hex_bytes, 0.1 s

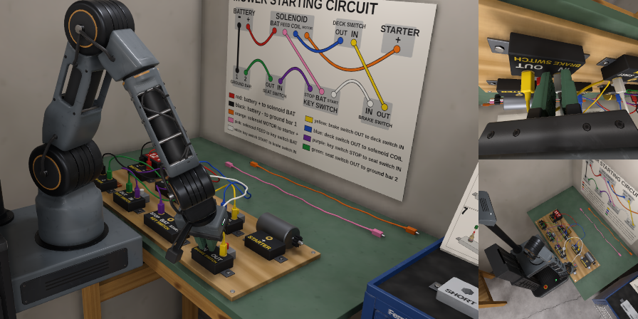R -43 536 934, 16 87 47, -95 0 32, 12. Base. Camera 1448, 2 35 94, 100 -4 0

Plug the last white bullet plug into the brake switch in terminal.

7FB8007F4800800800FFF800800800
